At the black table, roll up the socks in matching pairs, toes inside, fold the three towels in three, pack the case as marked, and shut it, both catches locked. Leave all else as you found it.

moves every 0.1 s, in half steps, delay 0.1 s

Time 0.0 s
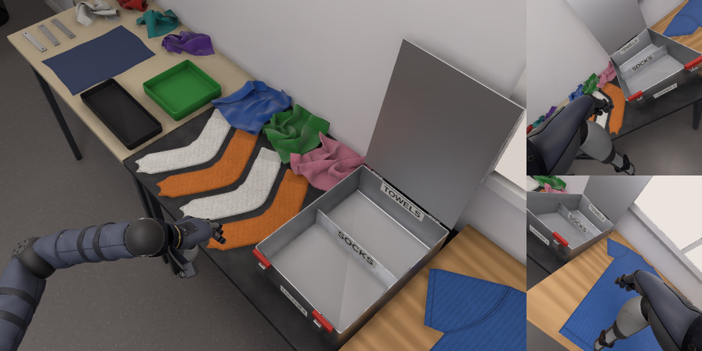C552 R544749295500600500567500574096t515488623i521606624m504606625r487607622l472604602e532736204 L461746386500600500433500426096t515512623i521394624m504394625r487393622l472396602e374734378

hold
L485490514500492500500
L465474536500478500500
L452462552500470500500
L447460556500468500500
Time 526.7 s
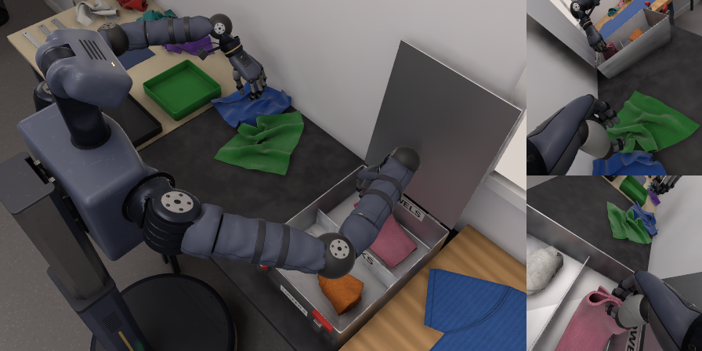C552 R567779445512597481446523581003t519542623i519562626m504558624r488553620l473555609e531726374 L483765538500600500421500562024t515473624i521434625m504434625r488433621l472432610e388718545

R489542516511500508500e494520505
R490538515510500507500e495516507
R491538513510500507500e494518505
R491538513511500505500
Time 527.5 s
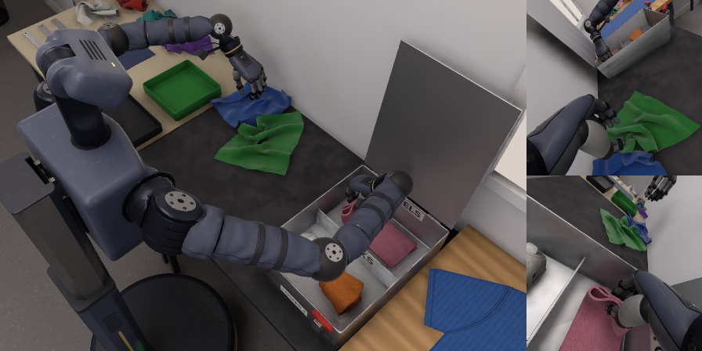C552 R562796452502600497444504583003t519542623i521562626m504558625r488553620l473555609e528735377 L483765538500600500421500562024t515473624i521434625m504434625r488433621l472432610e388719545

Rm500492497l500499500
hold
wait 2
R499510502502500501500
R498520503503500502500
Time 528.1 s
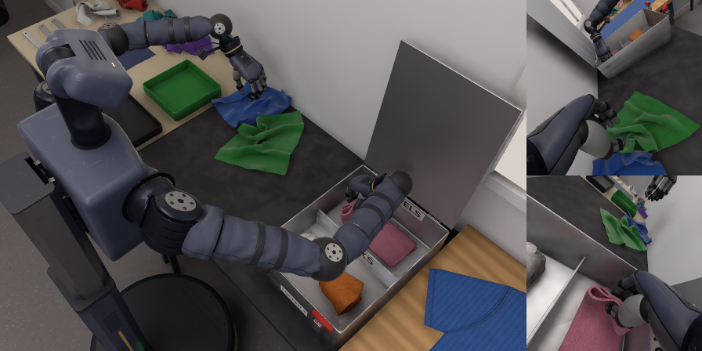C552 R563796453502600497444504583003t520542623i521562626m503558625r488553620l472554609e528735377 L483765538500600500421500562024t515473624i521434625m504434625r488433621l472432610e388719545

R496526502
R496524502503500502500
R498524503
R498524503502500501500
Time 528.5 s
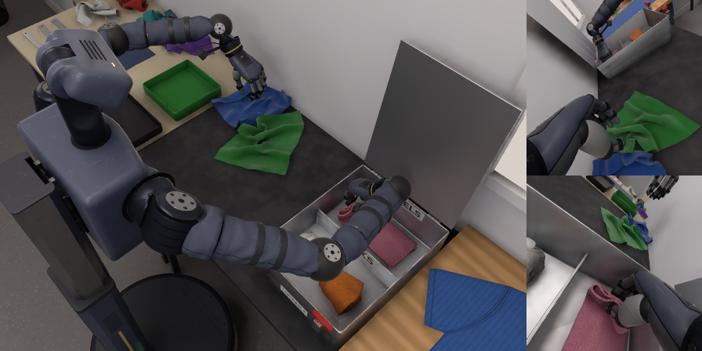C552 R562800453501600499444501583003t520543623i521562626m503558625r488553620l472554609e527737378 L483765538500600500421500562024t515473624i521434625m504434625r488433621l472432610e388719545

R499516502502500501500
hold
R500500500
hold
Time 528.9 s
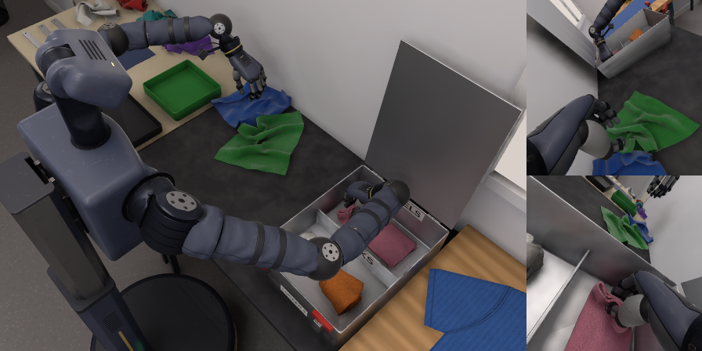C552 R562804454500600500444500583003t520543623i521562626m503558625r488553620l472554609e527739379 L483765538500600500421500562024t515473624i521434625m504434625r488433621l472432610e388719545

hold
R498500503m501492496
R495500507t498516493i499485495m501496498r500504501l499504500
R495500507t496498499i500496498m501503499r500510502l500507500
R495500507t496485502i500504499m500508500r500513501l499512500
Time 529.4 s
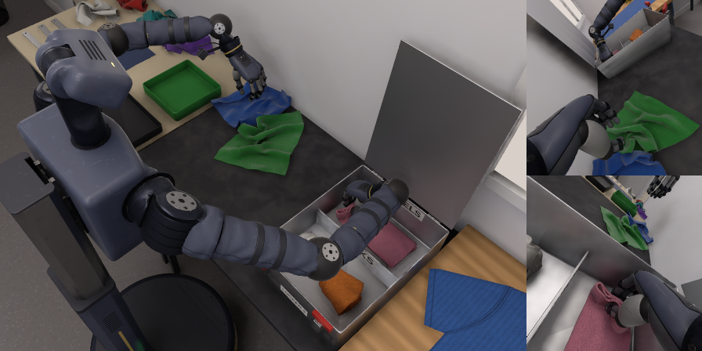C552 R561803454500600500444500583003t519542623i520562626m504559625r488555620l472557609e527739379 L483765538500600500421500562024t515473624i521434625m504434625r488433621l472432610e388719545

R497500505t495484502i501505499m500509500l500510500
R497500505t496485501i500506499r500506500l501508500
R497498505t498493500i500503500
R495492507t500499500i500501500
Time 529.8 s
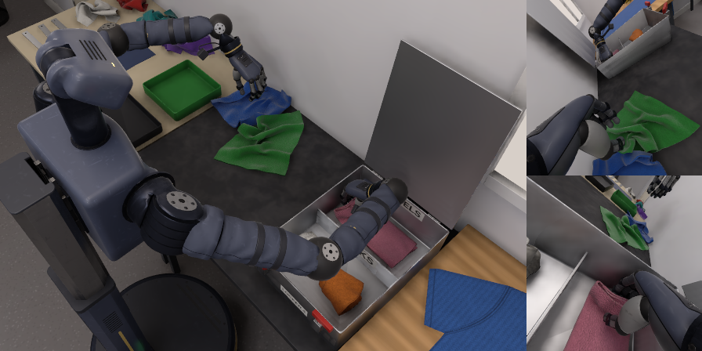C552 R561804455500600500444500583027t514525624i521568625m504566625r488567621l472569610e527739379 L483765538500600500421500562024t515473624i521434625m504434625r488433621l472432610e388719545

R495484507t501502500i500499500
R495476507i500499500m500504501
R494466505
R495456504m500505501
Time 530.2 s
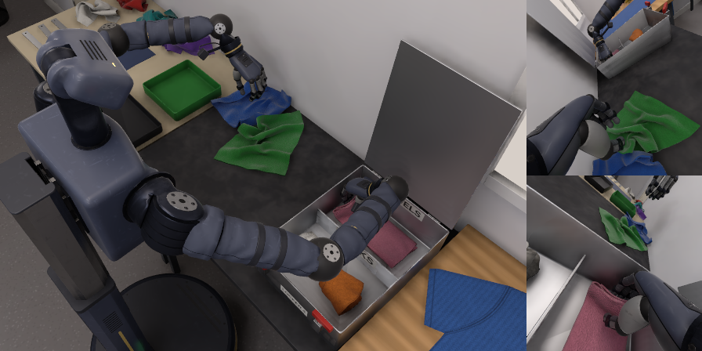C552 R561801455500600500445500583025t515526624i521567625m504565625r488568621l473570610e527738379 L483765538500600500421500562024t515473624i521434625m504434625r488433621l472432610e388719545

R497446505m500506501
R495444507e508474491
R495460507
Rm500506500
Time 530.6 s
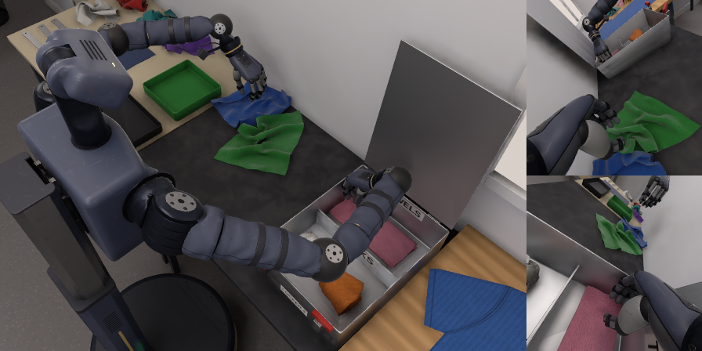C552 R561791455500600500445500583026t515526624i521567625m504566625r488568621l473570610e528734376 L483765538500600500421500562024t515473624i521434625m504434625r488433621l472432610e388718545

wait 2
Rm500507501
R494492505
R501486498
R507478490m500507501
